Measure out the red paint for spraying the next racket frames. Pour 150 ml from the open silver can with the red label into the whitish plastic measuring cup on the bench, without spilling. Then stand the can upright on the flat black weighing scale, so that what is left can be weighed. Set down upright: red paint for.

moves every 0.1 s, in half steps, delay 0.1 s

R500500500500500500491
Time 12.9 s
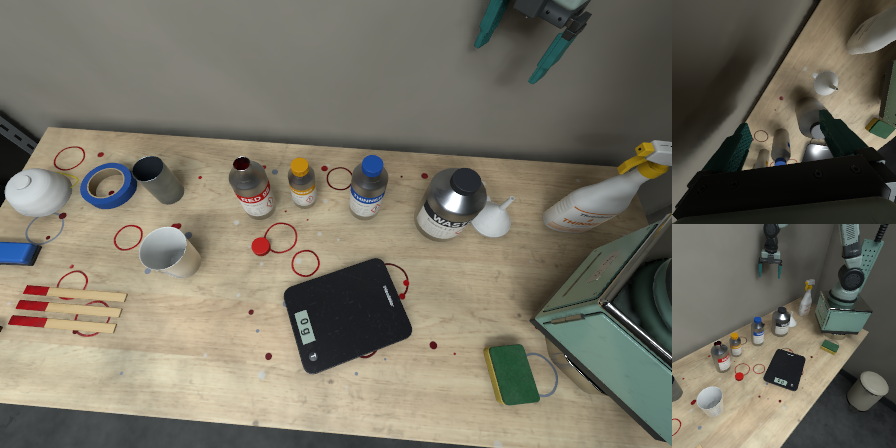C565 R569585361500600500565500424094e603483300

R491504494
R479510487
R455520473505496498500
R430530459512492496500
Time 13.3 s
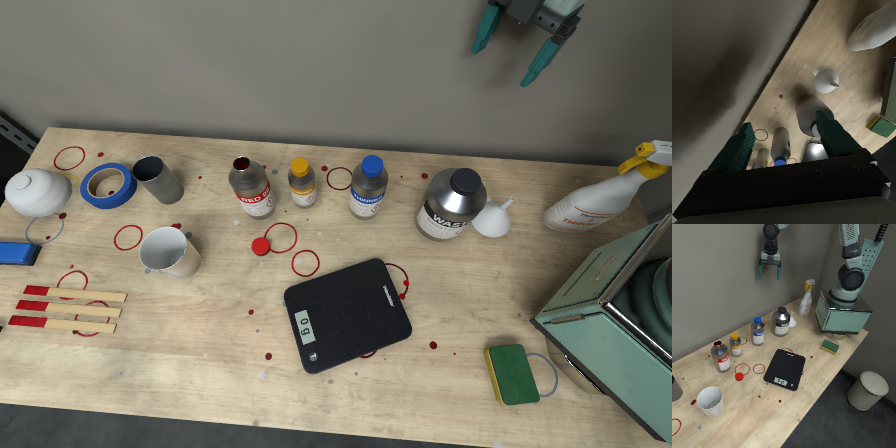C565 R564587358501600502566501425085e601483300

R416536451522484494500
R410538451532478491500
R409538453539472488500
R403538450544468487500
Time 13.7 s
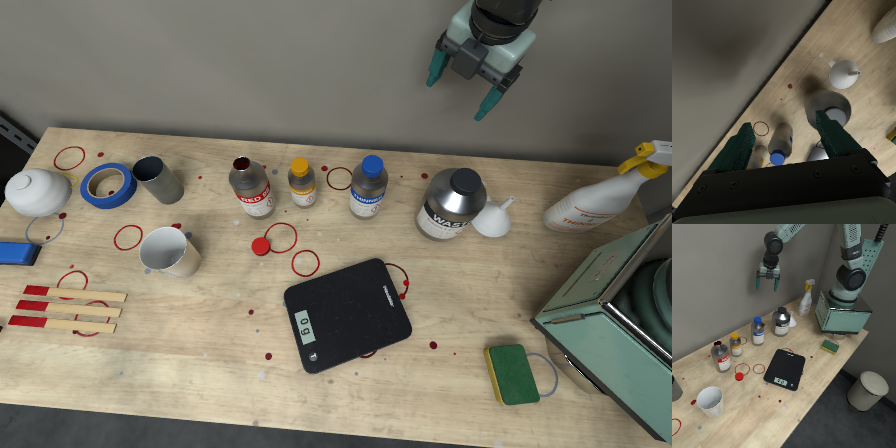C565 R542596346506596528579513441085e588485293

R403536452546468488500
R403536452546468488500
R402536450546468486500
R401534452546468486500
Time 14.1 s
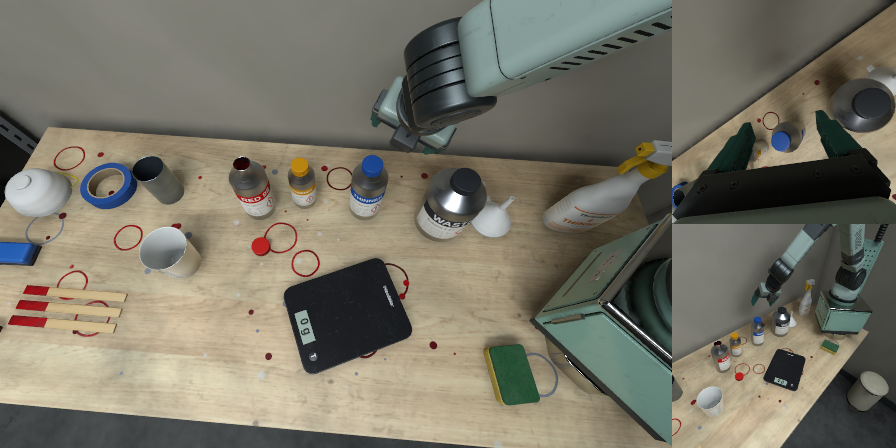C565 R521604335503580560592520467085e567493275

R401532452546468486500
R400532449546468486500e420586403
R398532448546468486500
R400532449546468488500
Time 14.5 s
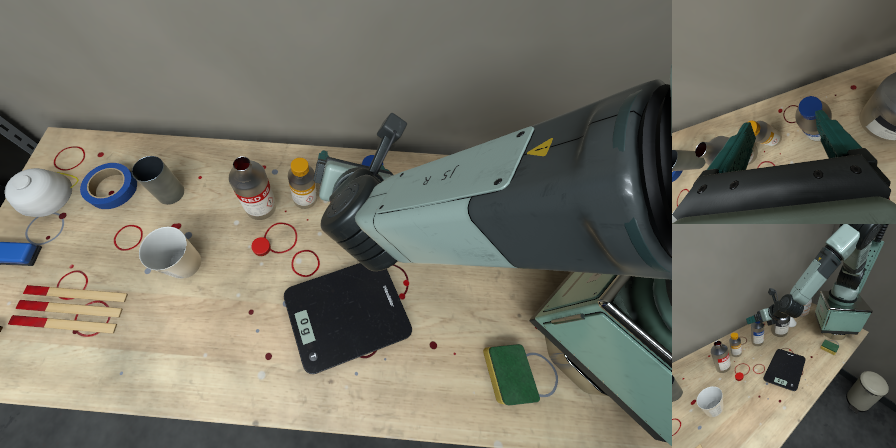C565 R499611323493556583599517497085e550512254

R399532446546466488500
R399534446546468486500
R399540455541472489500
R399548466534476490500
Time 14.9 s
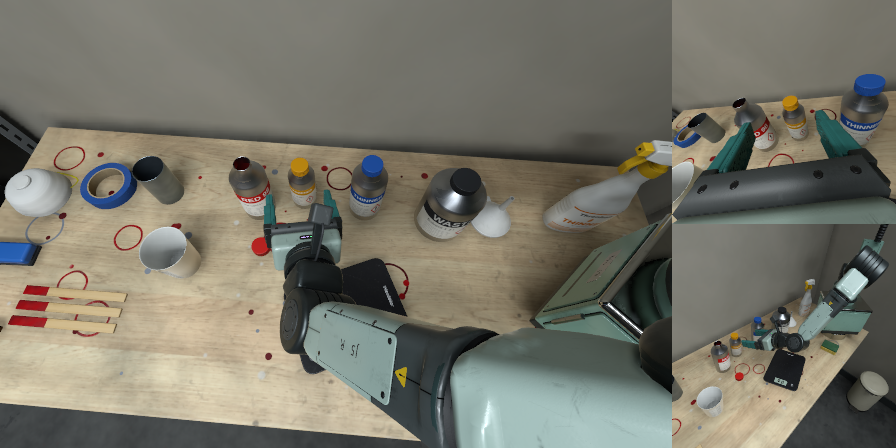C565 R479618313478531592597506521085e540537239

R414556489524484494500
R435560517512492496500
R459550533505496498500
R479534530
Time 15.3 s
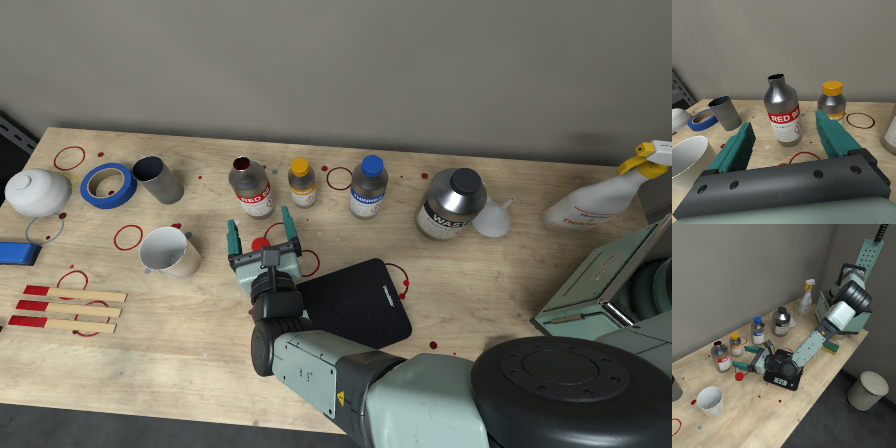C565 R464631314471520593595500530085e534558242

R494518521
R500506511
R500502504
hold
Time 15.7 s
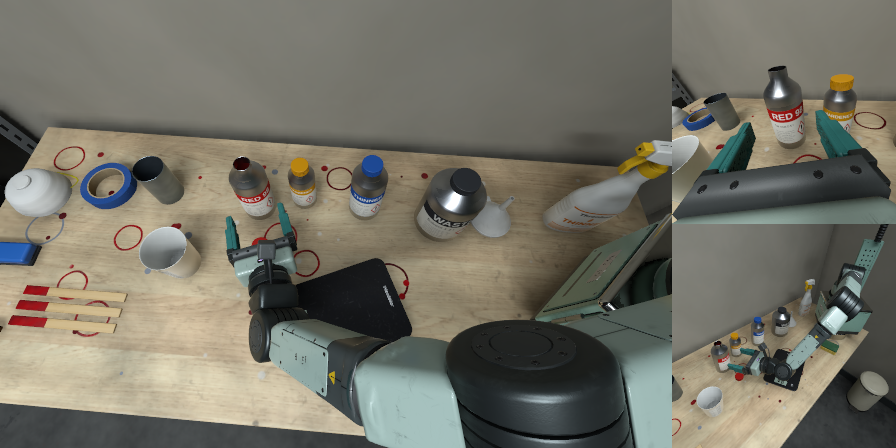C565 R463632316471521593595500530085e534561244

hold
R498502510
R492504525
R487508542
R483512558
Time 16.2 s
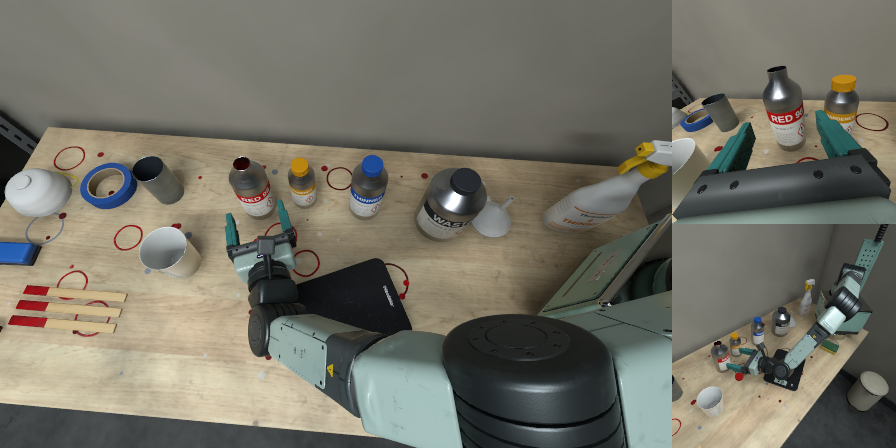C565 R462633321471521593595500530085e533563247

R481512568
R481514570
R481514563
R483514558
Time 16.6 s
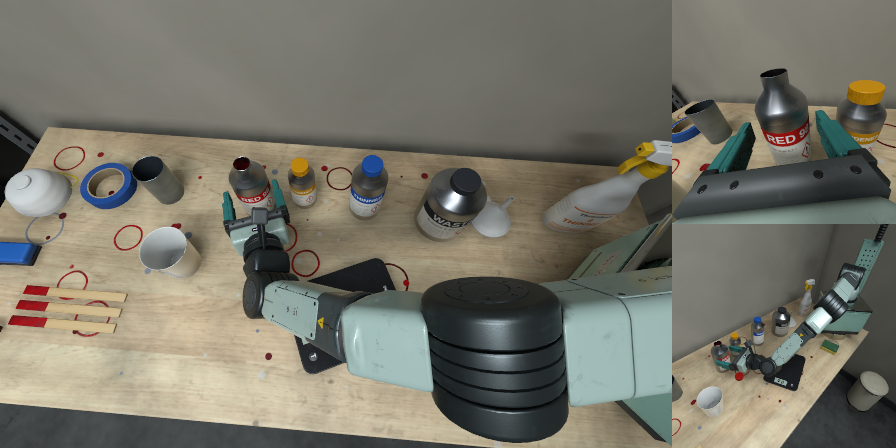C565 R458636334471521593596500530085e531570258

R487510544
R491506529
R495504513
hold
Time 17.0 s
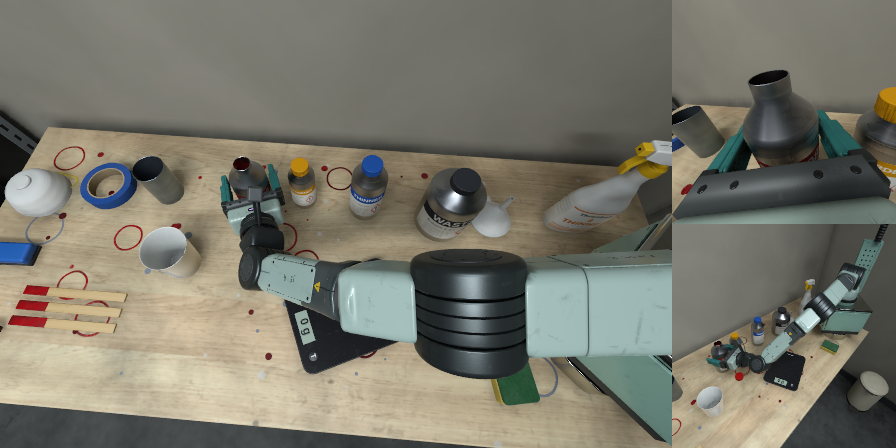C565 R455638343471521593596500530085e531575265

hold
R501498498500500500470
hold
R500500500
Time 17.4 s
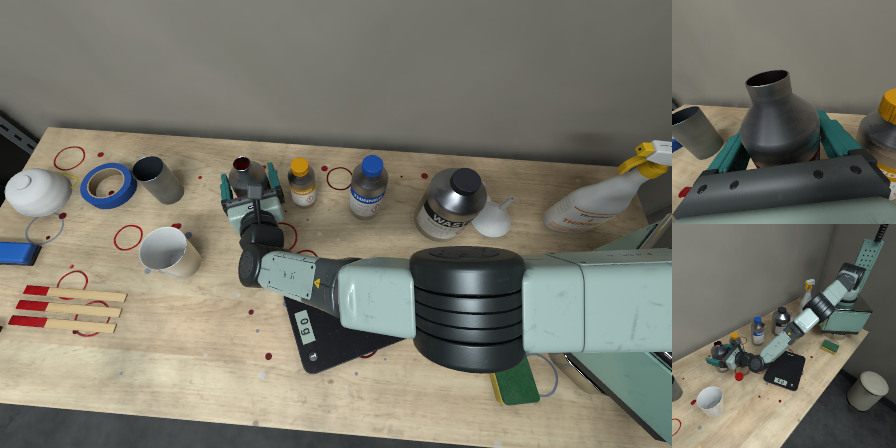C565 R455638343471521593595500530076e531574264

hold
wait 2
R498486499
R496470499501498498500
R488454493504492491500
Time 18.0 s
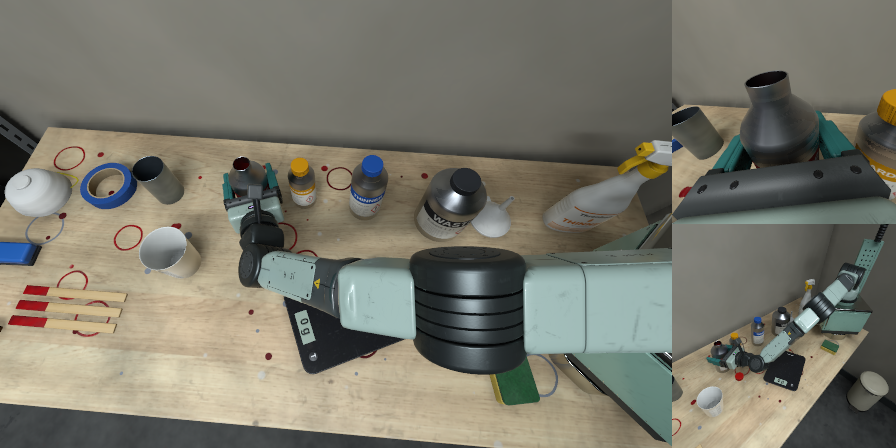C565 R455635343470521593595499530076e531572264

R480454485507488483500
R476464484510482476500
R478482485511480472500e500482494
R478494485511480472500e500490496
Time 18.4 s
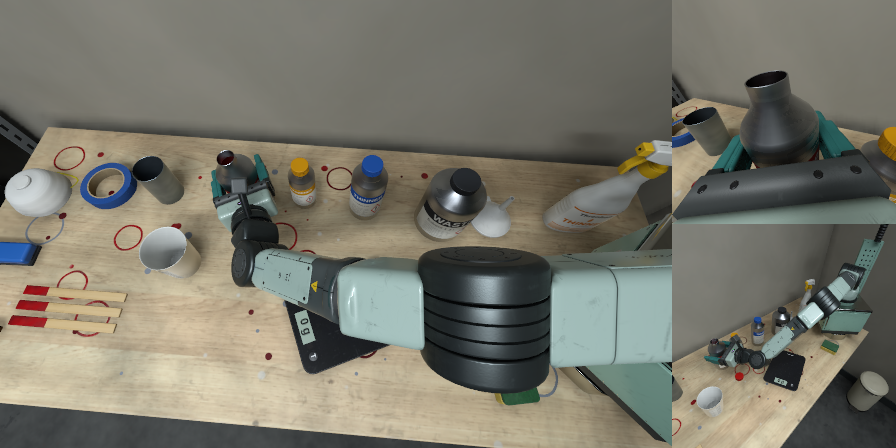C565 R451628340464520591590484540076e531566261

R478498485511480472500e500494494
R478498485512478470500
R480498485511478472500
R481498484511478472500
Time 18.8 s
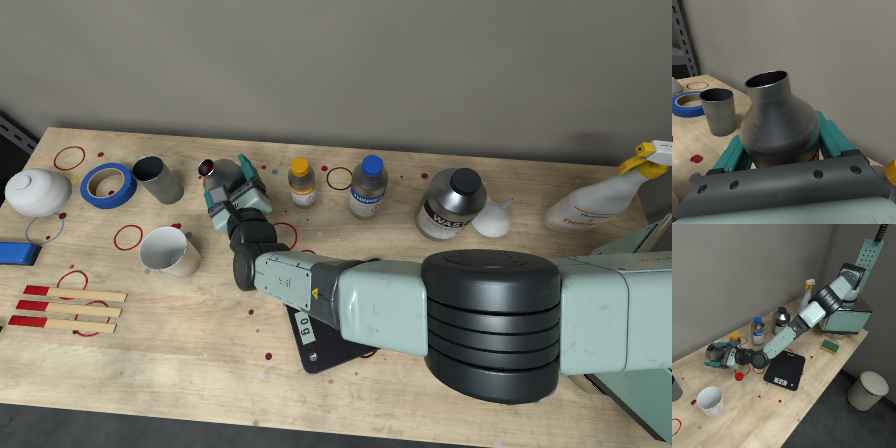C565 R446629336453521586575459552076e531565259

R479500483512478470500
R479502483511480472500
R481502484511480472500
R481502484512478470500
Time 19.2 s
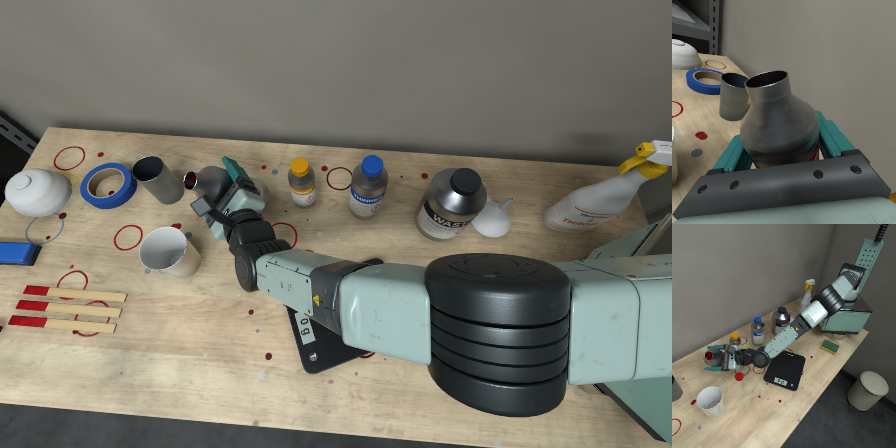C565 R441629332444525579555440558076e531564258

R483502484512480470500
R481502484512480470500
R481502484511480472500
R481504484512478470500
